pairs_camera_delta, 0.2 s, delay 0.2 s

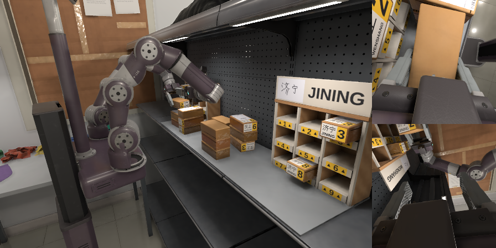R 9 -159 990, -41 -20 89, -91 18 -38, 91. L -49 -129 1304, 37 91 -19, -85 25 -47, 73. Base. Camera 423, -6 -95 -31

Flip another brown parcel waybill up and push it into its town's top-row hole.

R: position x=-1 y=+0 z=-1 | L: position x=+3 y=-16 z=-100 rotation rx=-14.3 ry=+7.6 rz=-8.2 grip=-4 | base forward=+0 left=+0 turn_left=+0.0
